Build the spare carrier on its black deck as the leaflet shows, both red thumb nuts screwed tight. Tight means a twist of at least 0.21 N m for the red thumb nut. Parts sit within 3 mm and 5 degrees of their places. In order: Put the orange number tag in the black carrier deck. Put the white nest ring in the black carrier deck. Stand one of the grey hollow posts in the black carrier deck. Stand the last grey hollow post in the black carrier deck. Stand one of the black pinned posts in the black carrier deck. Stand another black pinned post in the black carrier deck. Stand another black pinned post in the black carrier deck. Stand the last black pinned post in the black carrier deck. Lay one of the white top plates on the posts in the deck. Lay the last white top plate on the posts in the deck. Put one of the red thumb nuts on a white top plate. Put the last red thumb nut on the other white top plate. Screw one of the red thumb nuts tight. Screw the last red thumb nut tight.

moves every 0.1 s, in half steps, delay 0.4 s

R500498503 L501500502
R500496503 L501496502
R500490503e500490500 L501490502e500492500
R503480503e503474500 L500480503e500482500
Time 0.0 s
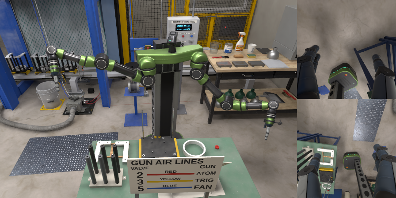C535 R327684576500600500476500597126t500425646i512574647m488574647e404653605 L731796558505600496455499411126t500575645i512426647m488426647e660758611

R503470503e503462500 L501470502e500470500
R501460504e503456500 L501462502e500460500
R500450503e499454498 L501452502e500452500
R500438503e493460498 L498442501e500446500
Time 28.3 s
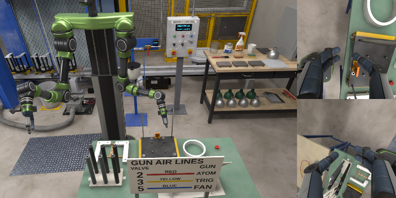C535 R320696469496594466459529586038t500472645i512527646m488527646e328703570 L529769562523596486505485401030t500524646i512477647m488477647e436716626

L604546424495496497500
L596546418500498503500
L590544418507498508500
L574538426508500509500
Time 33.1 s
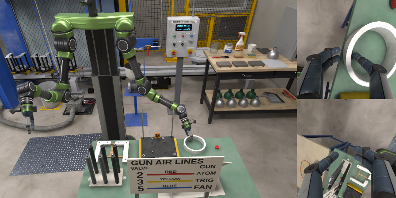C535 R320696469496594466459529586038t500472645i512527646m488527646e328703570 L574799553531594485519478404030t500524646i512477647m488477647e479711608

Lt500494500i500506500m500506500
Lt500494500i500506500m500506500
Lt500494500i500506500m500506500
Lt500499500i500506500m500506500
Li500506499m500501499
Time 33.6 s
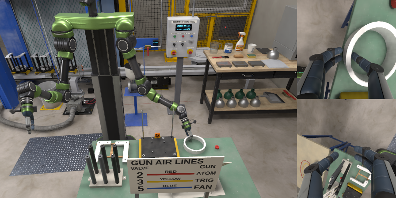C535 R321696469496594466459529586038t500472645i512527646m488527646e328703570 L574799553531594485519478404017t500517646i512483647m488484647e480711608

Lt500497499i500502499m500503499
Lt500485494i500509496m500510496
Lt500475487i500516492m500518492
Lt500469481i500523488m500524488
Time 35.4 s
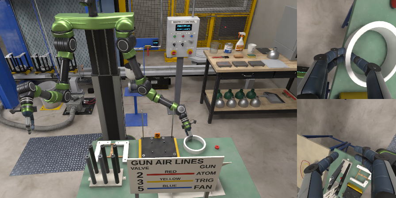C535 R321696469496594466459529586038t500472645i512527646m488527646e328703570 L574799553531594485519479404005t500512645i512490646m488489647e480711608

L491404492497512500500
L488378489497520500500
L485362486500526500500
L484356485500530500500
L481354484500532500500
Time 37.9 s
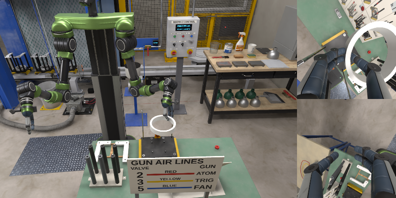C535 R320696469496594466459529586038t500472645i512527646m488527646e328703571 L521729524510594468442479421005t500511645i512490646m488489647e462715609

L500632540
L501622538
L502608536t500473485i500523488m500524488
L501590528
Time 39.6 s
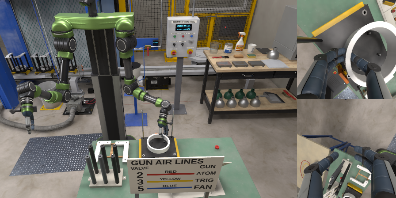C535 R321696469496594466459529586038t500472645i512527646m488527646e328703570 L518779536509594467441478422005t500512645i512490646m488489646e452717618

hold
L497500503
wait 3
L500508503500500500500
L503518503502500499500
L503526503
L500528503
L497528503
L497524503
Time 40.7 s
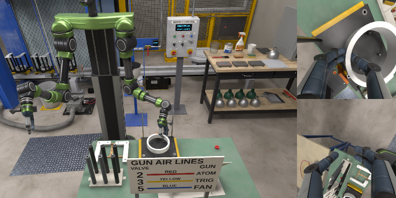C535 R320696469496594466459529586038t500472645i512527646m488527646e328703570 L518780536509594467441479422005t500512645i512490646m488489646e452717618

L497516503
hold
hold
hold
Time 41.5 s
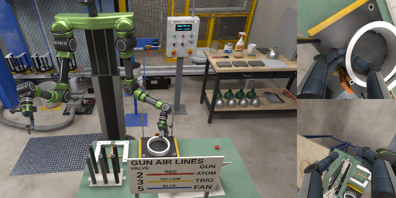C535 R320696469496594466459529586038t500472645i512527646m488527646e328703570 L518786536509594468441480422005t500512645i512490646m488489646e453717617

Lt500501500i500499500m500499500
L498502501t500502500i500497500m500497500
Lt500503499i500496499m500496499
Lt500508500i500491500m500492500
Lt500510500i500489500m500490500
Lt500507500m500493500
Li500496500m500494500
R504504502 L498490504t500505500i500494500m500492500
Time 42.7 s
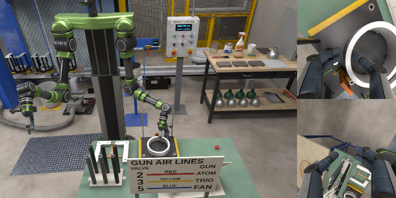C535 R320696469496594466459529586038t500472645i512527646m488527646e328703571 L519787536509594468441480422030t500524645i512477646m488478646e453717617

R612550480490486498500 L441412532
R618552478493484498500 L445410550499500498500
R620552477500484500500 L472416572
R621552475506484500500 L510432589499500498500
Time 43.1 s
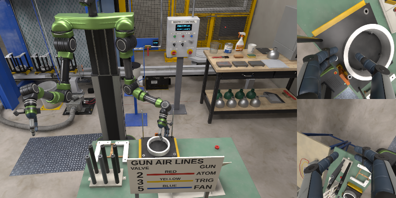C535 R330700467497594465456530585038t500472645i512527646m488527646e332705572 L517778536509594468441480422044t500531645i512471646m488469646e449717620

R623552474511484501500 L555458595
R621552472514486501500 L588484593
R621552472518486503500 L608502586500500500500
R620550474522486505500 L619516572
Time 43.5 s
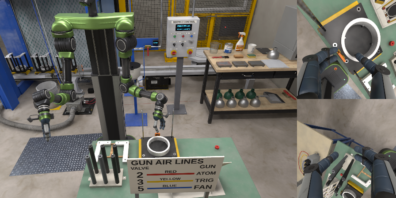C535 R349708463501593463449532580038t500472645i512527646m488527646e339706573 L510763545510594468441480422043t500531645i512471646m488470646e440716626

R620550474530484504500 L628528551
R617548476535484504500 L629536521
R611546476537486503500 L623544484
R601540479532488504500 L612548452
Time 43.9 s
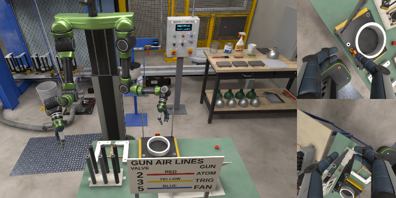C535 R370717458502596472442524578038t500472645i512527646m488527646e346701567 L523760559510594467441479422043t500531645i512471646m488470646e447717621

R580532486524490503500 L595550424502500499500
R554522493514492501500 L580550405503500500500
R528512499 L566548399
L554542403
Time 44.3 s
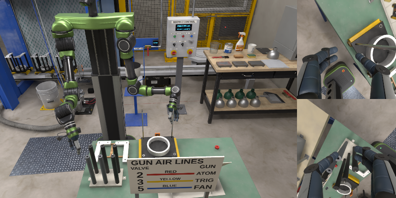C535 R389725454501600491435507576038t500472645i512527646m488527646e355690554 L545766561510594467441479422043t500531645i512471646m488470646e466715616

L540532421
L526522444
L514510470
hold
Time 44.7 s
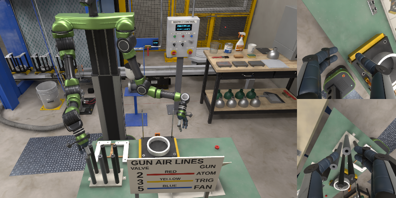C535 R399729452500600500432500573038t500472645i512527646m488527646e359684549 L559775546509594468441480422043t500531645i512471646m488470646e483709607

hold
hold
L496498501500500500500
hold
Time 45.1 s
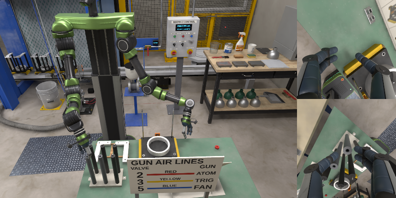C535 R399729452500600500432500573038t500472645i512527646m488527646e359684550 L564779537509594469441480422043t500531645i512471646m488470646e490706603

hold
L497498503
hold
hold
hold
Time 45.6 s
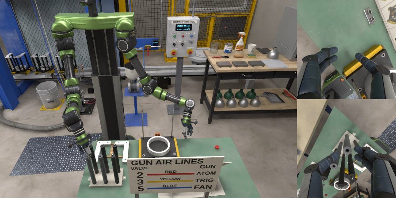C535 R399729452500600500432500573038t500472645i512527646m488527646e359684549 L564779536509594469441480422043t500531645i512470646m488470646e490705603

R498524504500502500500
R498548504
R498562504
R497558505
R497540505500500500500
hold
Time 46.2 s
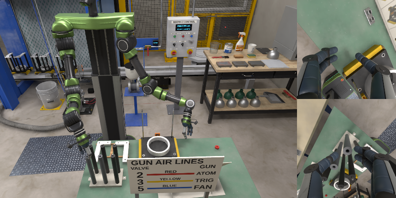C535 R399732452500600500432500574038t500472645i512527646m488527646e359684550 L564779536509594469441480422043t500531645i512470646m488470646e490705603

R497508505
hold
hold
hold
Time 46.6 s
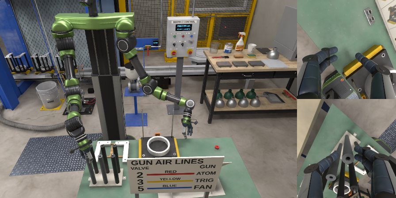C535 R399740452500600500432499574038t500472645i512527646m488527646e359684550 L564779536509594469441480422043t500531645i512470646m488470646e490705603

hold
hold
R495500507
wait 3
Rt500504500i500496500m500496500
Rt500512500i500489500m500489500
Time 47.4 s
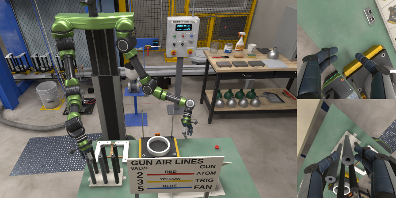C535 R399740452500600500432500574038t500472645i512527646m488527646e359685550 L564779536509594469441480422043t500531645i512470646m488470646e490705603

Rt500512500i500489500m500489500
Rt500503500i500498500m500498500
Rt500511495i500492497m500491497
Rt500520490i500485494m500484493
Rt500526487i500479492m500478491
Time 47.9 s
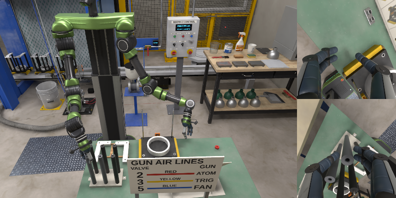C535 R399740452500600500432500574025t500479646i512521647m488521647e359685550 L564779536509594469441480422043t500531645i512470646m488470646e490705603

Rt500522489i500482493m500480492
Rt500517493i500486495m500484494
hold
hold
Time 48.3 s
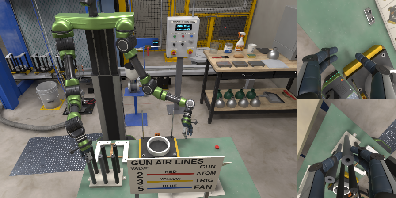C535 R399740452500600500432499574016t500484644i512517645m488518646e359685550 L564779536509594469441480422043t500531645i512471646m488470646e490705603

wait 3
R498496504
hold
hold
R497498505
hold
hold
R495478504t500514495i500488496m500487496
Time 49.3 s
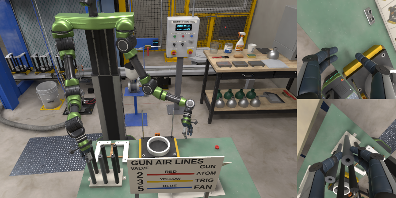C535 R399740452500600500432500574016t500484644i512516645m488517646e359685550 L564779536509594469441480422043t500531645i512470646m488470646e490705603

R495456504t500511496i500490497m500489497
R497436503t500510497i500492497m500490497
R497424505500498500500t500509497m500491497
R500410506500494500500t500510496m500490496
R501396507500490500500t500511496i500491497
R505380512500486500500t500512495m500489496
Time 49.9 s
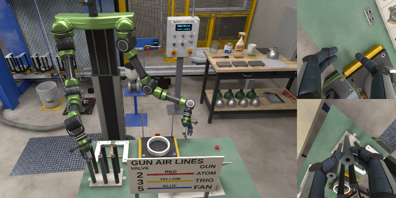C535 R399735452500600500432500574017t500483644i512516646m488518646e359684550 L564779536509594469441480422043t500531645i512470646m488470646e490705603

R509368513500484500500
R514362520502482499500
R521360524502482499500t500511496
R527362532503482500500
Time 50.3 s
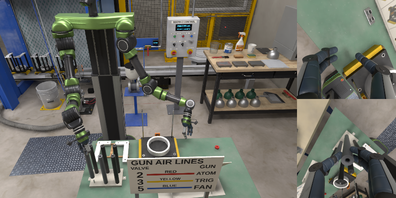C535 R399719452500600500429500571017t500483644i512516646m488517646e360682548 L564779536509594469441480422043t500531645i512470646m488470646e490705603

R534364537501484502500
R544370542500484500500
R556378547500484500500
R571392555500482500500
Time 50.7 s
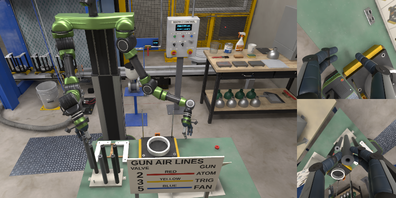C535 R403696455500600500422500563016t500483644i512516646m488517646e362676544 L564779536509594469441480422043t500531645i512470646m488470646e490705603

R582404562500482500500
R595420568502482499500
R604434572503482500500
R611448574501482502500t500510497m500490497
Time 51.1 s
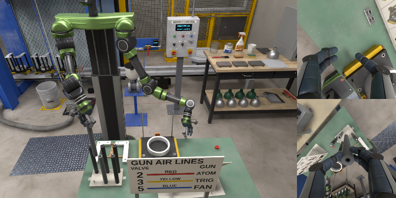C535 R412676462499600500417500555016t500483644i512516646m488517646e368668541 L564779536509594469441480422043t500531645i512470646m488470646e490705603

R613460577500482500500
R613470582500482500500
R608476589502482499500
R602478597502484499500
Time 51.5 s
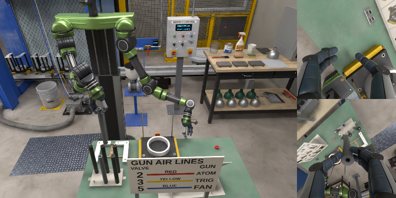C535 R429664473499600500412499547017t500483644i512516646m488517646e379662543 L564779536509594469441480422043t500531645i512470646m488470646e490705603

R595480605502484499500
R586482613500482500500
R579484620500482500500
R571486623500482500500
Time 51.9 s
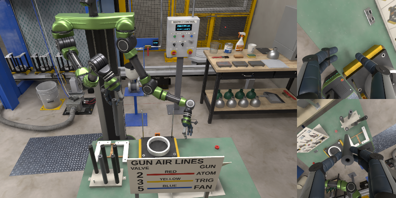C535 R447660487499600500407499537017t500483645i512516646m488517646e390660548 L564779536509595469441480422043t500531645i512470646m488470646e490706603

R565488628500482500500
R558488632502482499500
R552490635502482499500
R548492636500484500500
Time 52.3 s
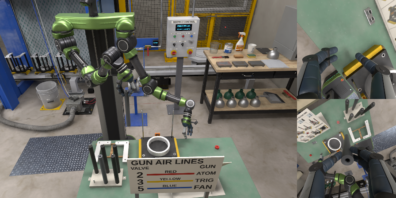C535 R462657505499600500404499528017t500483645i512516646m488517646e399661557 L564779536509594469441480422043t500531645i512470646m488470646e490706603

R544492634500484500500
R537492621500486500500
R532494605500486500500
R523502575
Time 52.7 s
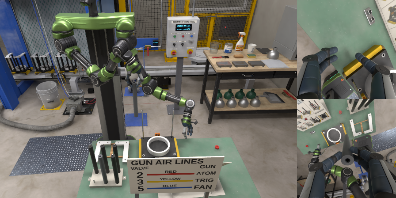C535 R471656526499600500402499518017t500483645i512516646m488517646e406664567 L564779536509594469441480422043t500531645i512470646m488470646e490706603

R513508549500492500500
R504508526
hold
hold
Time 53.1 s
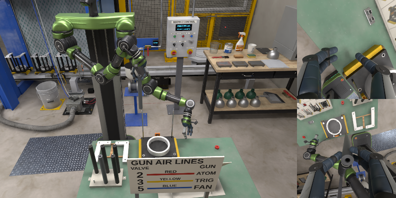C535 R478655544499600500401499511017t500483645i512516646m488517646e411666576 L564779537509594469441480422043t500531645i512470646m488470646e490706603

hold
hold
hold
hold
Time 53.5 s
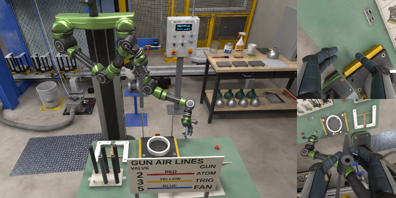C535 R479656547499600500400499509017t500483645i512516646m488517646e411667578 L564779536509595469441480422043t500531645i512470646m488470646e490706603

hold
hold
hold
R495500504
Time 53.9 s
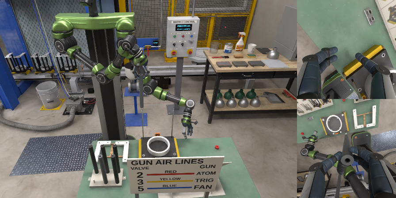C535 R479656547499600500400499509017t500483645i512516646m488517646e411667578 L564779536509594469441480422043t500531645i512470646m488470646e490706603

hold
hold
R496502501
R496504495
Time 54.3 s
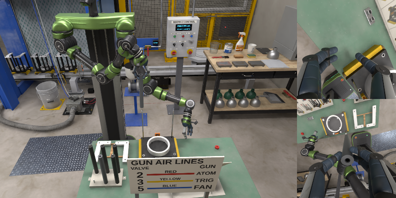C535 R479656547499600500400499509017t500483645i512516646m488517646e411667578 L564779536509594469441480422043t500531645i512470646m488470646e490706603

R496506493
R498506491
R498506491
R498506491
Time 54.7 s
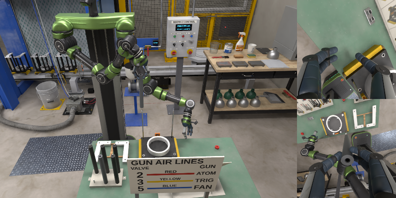C535 R478657547499600500400499509017t500483645i512516646m488517646e411667578 L564779536509594469441480422043t500531645i512470646m488470646e490706603

R498504491
R499506493
R499510496
R497514500
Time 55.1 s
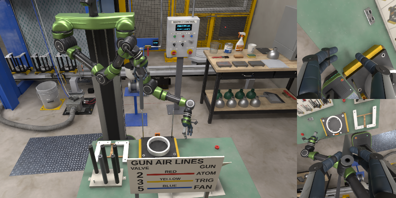C535 R479658544499600500400499509017t500483645i512516646m488517646e410667577 L564779536509594469441480422043t500531645i512470646m488470646e490706603

R496520501
R495520504
R495520504
R495518504
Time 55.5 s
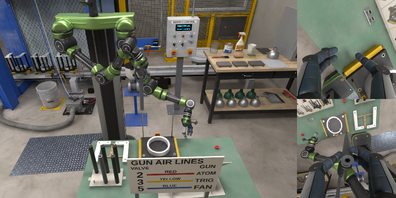C535 R479659543499600500400499509017t500483645i512516646m488517646e410668576 L564779536509594469441480422043t500531645i512470646m488470646e490706603

hold
hold
hold
hold
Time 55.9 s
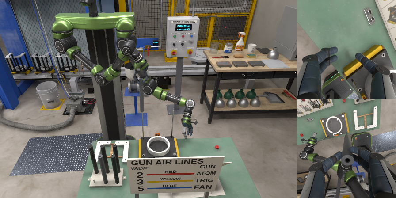C535 R479663543499600500400499509017t500483645i512516646m488517646e409670577 L564779536509594469441480422043t500531645i512470646m488470646e490706603

R496524501502500499500
R493552498
R492584497503500497500
R493604498
R494622500
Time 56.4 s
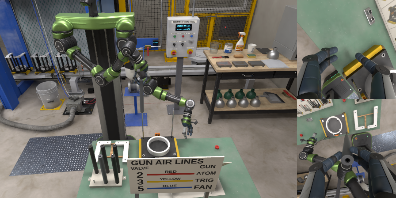C535 R479664543499600500400499509017t500483645i512516646m488517646e408671577 L564779536509594469441480422043t500531645i512470646m488470646e490706603

R496634501
R495640504
R495642504500500500500
R495642504
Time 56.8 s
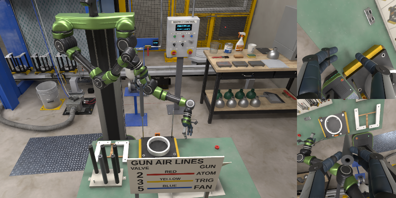C535 R478677542500600501400500509017t500483645i512516646m488517646e402680579 L564779536509594469441480422043t500531645i512471646m488470646e490706603

R495642504
R495638504
R495628504
R497604503
